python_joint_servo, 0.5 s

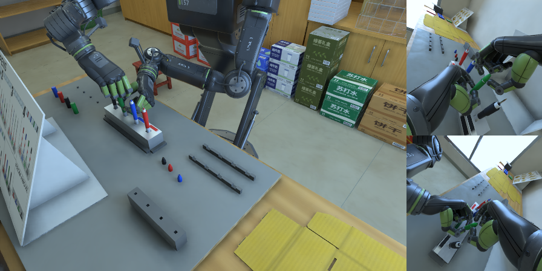R joints 75 21 -71 75 99 -73 -43, 508 -2 941, -5 0 -100, -4 100 0, 7, tips 18 31 106, 18 63 108, 6 44 73, -10 41 65, -21 40 59. L joints 28 3 -65 99 -46 -97 150, 510 -4 898, 88 -27 -39, -30 -96 0, 1, tips 18 -35 106, 19 -56 108, 6 -46 62, -10 -43 56, -22 -42 50. Torso joints 412. Base. Camera 917 565 1361, -62 -42 -66, -54 84 -3
right.servo_j([1.307, 0.369, -1.239, 1.312, 1.736, -1.271, -0.754])
right.gripper.move(0.007)
right.move_thumb(0.018, 0.031, 0.106)
right.move_index(0.018, 0.063, 0.108)
right.move_middle(0.006, 0.044, 0.073)
right.move_ring(-0.010, 0.041, 0.065)
right.move_little(-0.021, 0.040, 0.059)
left.servo_j([0.482, 0.049, -1.127, 1.723, -0.805, -1.696, 2.620])
left.gripper.move(0.001)
left.move_thumb(0.018, -0.035, 0.106)
left.move_index(0.019, -0.056, 0.108)
left.move_middle(0.006, -0.046, 0.062)
left.move_ring(-0.010, -0.043, 0.056)
left.move_little(-0.022, -0.042, 0.050)
torso.move(0.412)
base.move(0.000, 0.000, 0.000)

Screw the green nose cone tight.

right.servo_j([1.378, 0.078, -1.220, 0.778, 1.875, -1.748, -1.600])
right.gripper.move(0.004)
right.move_thumb(0.018, 0.030, 0.106)
right.move_index(0.019, 0.054, 0.108)
right.move_middle(0.006, 0.044, 0.074)
right.move_little(-0.021, 0.040, 0.060)
left.servo_j([0.481, 0.047, -1.128, 1.722, -0.806, -1.697, 2.620])
left.gripper.move(0.000)
left.move_thumb(0.020, -0.046, 0.101)
left.move_index(0.021, -0.045, 0.100)
left.move_middle(0.006, -0.045, 0.063)
left.move_ring(-0.011, -0.043, 0.056)
